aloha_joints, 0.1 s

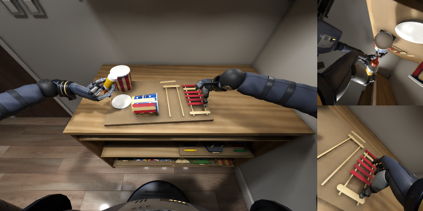R joints 86 56 -93 113 54 -61 56, 563 -209 83, 3 0 -100, 99 17 3, 71, tips 15 -12 123, 15 105 124, 6 43 77, -9 40 66, -22 39 60. L joints 76 74 -90 97 -6 59 -34, 522 226 192, 65 -75 15, 66 64 38, 29, tips 15 -23 125, 24 -67 125, 6 -69 126, -10 -43 55, -22 -42 50. Torso joints 635. Base. Head 1 50. Camera 127 2 522, 64 1 -77, 2 -100 0
[1.322, 1.299, -1.565, 1.694, -0.098, 1.035, -0.601, 0.31, 0.015, -0.023, 0.125, 0.024, -0.067, 0.125, 0.006, -0.069, 0.126, -0.010, -0.043, 0.055, -0.022, -0.042, 0.050, 1.504, 0.980, -1.617, 1.964, 0.942, -1.068, 0.984, 0.74, 0.015, -0.012, 0.123, 0.015, 0.105, 0.124, 0.006, 0.043, 0.077, -0.009, 0.040, 0.066, -0.022, 0.039, 0.060, 0.635, 0.000, 0.000, 0.000, 0.022, 0.873]

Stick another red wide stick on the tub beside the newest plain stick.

[1.322, 1.300, -1.565, 1.695, -0.098, 1.035, -0.601, 0.15, 0.016, -0.033, 0.123, 0.023, -0.062, 0.124, 0.006, -0.064, 0.125, -0.010, -0.043, 0.055, -0.022, -0.042, 0.050, 1.501, 0.979, -1.617, 1.963, 0.940, -1.066, 0.985, 0.66, 0.015, -0.004, 0.125, 0.015, 0.098, 0.126, 0.006, 0.044, 0.074, -0.009, 0.040, 0.065, -0.021, 0.039, 0.059, 0.635, 0.000, 0.000, 0.000, 0.020, 0.872]
